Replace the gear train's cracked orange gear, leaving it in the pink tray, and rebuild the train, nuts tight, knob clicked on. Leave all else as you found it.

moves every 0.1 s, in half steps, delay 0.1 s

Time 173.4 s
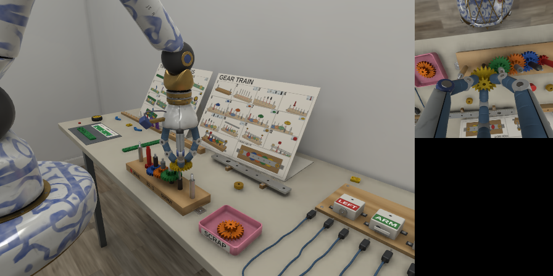C521 R485575404500600500492500600024t500481646i519510647m484509646e442454369

R498508499
R500512500
R500512500
R500510500
R500510500
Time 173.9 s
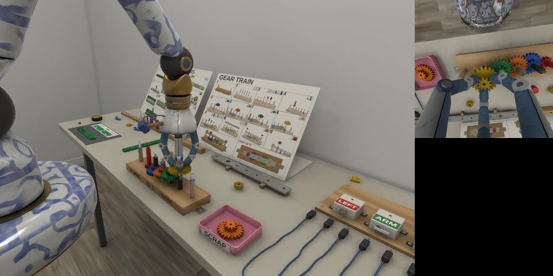C521 R485578403500600500493500600024t500481646i519510647m484509646e443454369

R500510500
R500510500
R500512500
R500512500
R500510500
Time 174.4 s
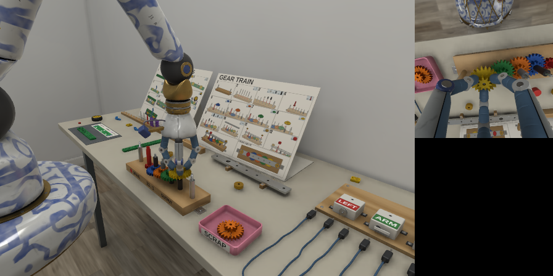C521 R485581403500600500493500600024t500481646i519510647m484509646e445456370

R500510500
R500512500
R500512500
hold
R500500500
